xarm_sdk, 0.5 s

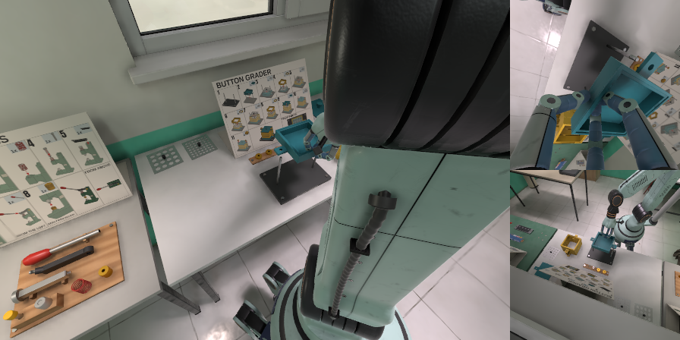R 169 -306 196, 26 -11 -96, 88 -39 28, 3, tips 0 -16 145, 5 4 145, -5 4 145. Base. Camera 26 150 631, 41 -50 -77, -77 -63 0
arm.set_servo_cartesian([169.1, -305.8, 196.4, 163.7, 0.0, 66.3])
arm.set_gripper_position(19)
arm.move_thumb(0.0, -16.2, 145.1)
arm.move_index(4.8, 4.0, 145.4)
arm.move_middle(-4.8, 4.0, 145.5)
base.move(0.0, 0.0, 0.0)

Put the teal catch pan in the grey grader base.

arm.set_servo_cartesian([164.5, -306.9, 188.8, 164.0, 0.4, 68.9])
arm.set_gripper_position(206)
arm.move_thumb(0.0, 12.5, 126.5)
arm.move_index(-27.8, -15.4, 112.6)
arm.move_middle(27.8, -15.5, 112.6)
